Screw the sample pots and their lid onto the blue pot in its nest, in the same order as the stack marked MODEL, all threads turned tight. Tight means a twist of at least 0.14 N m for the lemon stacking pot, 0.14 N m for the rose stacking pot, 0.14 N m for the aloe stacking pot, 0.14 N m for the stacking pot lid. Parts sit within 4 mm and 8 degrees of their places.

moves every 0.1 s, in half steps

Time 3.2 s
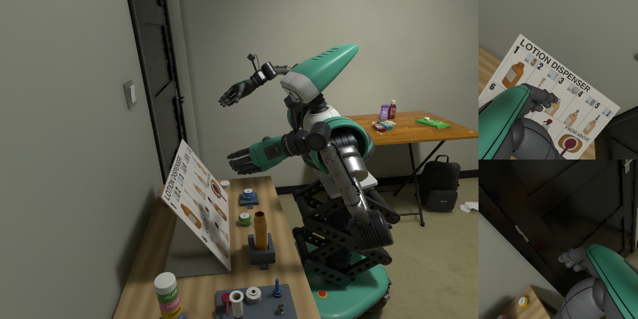C525 R479576569442555440436515575096t515488623i521606624m504606625r487607622l472604602e567566649 L497585442462534586586478546096t515512623i521394624m504394625r487393622l472396602e578638411

hold
B499502504
B496506515
B491512531
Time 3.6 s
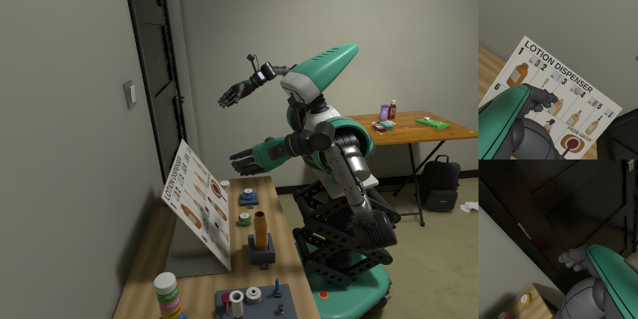C525 R479576565444555438434515573096t515488623i521606624m504606625r487607622l472604602e566566648 L500584439460535585585478549096t515512623i521394624m504394625r487393622l472396602e581638410

B486517546
B483522557
B480525566
B478527572
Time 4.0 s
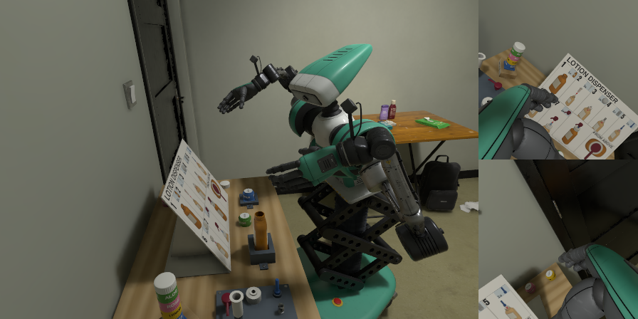C525 R483576536455555429422515561096t515488623i521606624m504606625r487607622l472604602e555566634 L526585414446534577575478562096t515512623i521394624m504394625r487393622l472396602e607638401

B477528575
B478527573
B480525568
B482522560
